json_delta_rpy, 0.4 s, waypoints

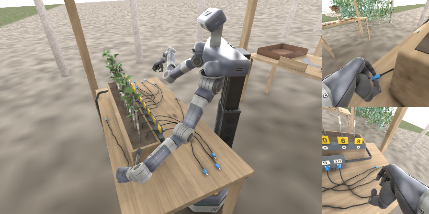R 424 -542 219, 11 28 -95, 94 -35 0, 15, tips 17 26 106, 17 68 108, 7 43 74, -10 40 66, -21 39 59. L 539 466 39, 0 -51 -86, -100 1 -1, 4, tips 18 -33 106, 19 -59 108, 7 -44 67, -9 -40 59, -21 -40 54. Base. Camera 290 1051 854, 6 -84 -55, -100 -5 -5

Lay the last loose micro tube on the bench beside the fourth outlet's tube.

{"right": {"position": {"x": 0.1, "y": -0.1, "z": -0.2}, "thumb": {"thumb_x": -0.4, "thumb_y": 0.3, "thumb_z": 0.1}, "index": {"index_x": -0.1, "index_y": 0.3, "index_z": -0.4}, "middle": {"middle_x": 0.0, "middle_y": 0.1, "middle_z": -0.4}, "ring": {"ring_x": 0.0, "ring_y": 0.0, "ring_z": -0.4}, "little": {"little_x": 0.2, "little_y": 0.0, "little_z": 0.1}}, "left": {"position": {"x": -12.9, "y": 28.8, "z": 84.9}, "rotation": {"roll": 0.9, "pitch": -6.5, "yaw": 5.8}, "grip": 0.00, "thumb": {"thumb_x": 0.0, "thumb_y": -5.2, "thumb_z": -2.1}, "index": {"index_x": 0.9, "index_y": 6.9, "index_z": -3.9}, "middle": {"middle_x": 0.0, "middle_y": -1.0, "middle_z": -3.8}, "ring": {"ring_x": -1.0, "ring_y": -1.2, "ring_z": -2.7}, "little": {"little_x": -0.1, "little_y": -1.2, "little_z": -2.6}}}
